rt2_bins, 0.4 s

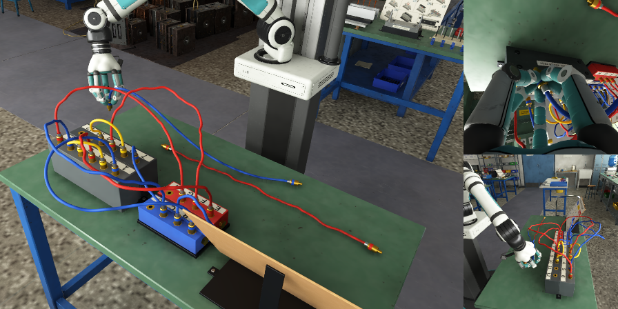R 642 -279 181, 23 32 -92, 52 76 40, 16, tips 0 -13 143, 13 -6 146, 12 14 145, -11 13 145, -12 -5 145. Base. Camera 1390 678 798, -70 -44 -57, -57 82 6

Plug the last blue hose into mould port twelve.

0 192 120 128 143 127 126 253 128 128 128 128 127 128 129 127 128 128 128 128 128 128 128 128 128 128
